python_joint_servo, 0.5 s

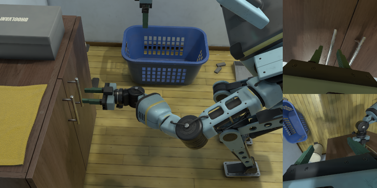R joints 157 19 -90 80 -68 102 -117, 568 -79 892, 0 0 -100, 0 100 0, 110. L joints 101 25 -82 76 -33 -52 104, 802 150 651, 100 0 -2, 0 100 -1, 46. Torso joints 155. Camera 540 994 1628, 3 -66 -75, -100 -5 1
right.servo_j([2.743, 0.333, -1.569, 1.394, -1.180, 1.782, -2.037])
right.gripper.move(0.110)
left.servo_j([1.769, 0.444, -1.431, 1.331, -0.580, -0.906, 1.823])
left.gripper.move(0.046)
torso.move(0.155)

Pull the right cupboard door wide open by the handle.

left.servo_j([1.809, 0.372, -1.434, 1.158, -0.590, -0.813, 1.870])
